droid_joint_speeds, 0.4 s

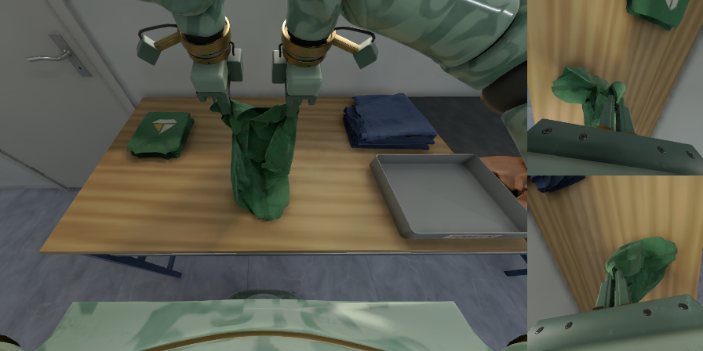R joints 106 22 -75 105 -143 129 124, 489 -59 247, 28 0 -96, -96 0 -28, 5. L joints 132 25 -108 105 129 -91 11, 497 78 247, 28 -1 -96, 96 -3 28, 5. Torso joints 288. Base. Head 0 55. Camera 159 0 472, 57 0 -82, 0 -100 0

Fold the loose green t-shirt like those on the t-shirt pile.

[0.27, -0.04, -0.07, -0.28, 0.02, -0.18, -0.12, 1.00, 0.08, -0.06, 0.08, -0.29, -0.10, -0.08, -0.15, 1.00, 0.001, 0.000, 0.000, 0.000, 0.00, 0.00]
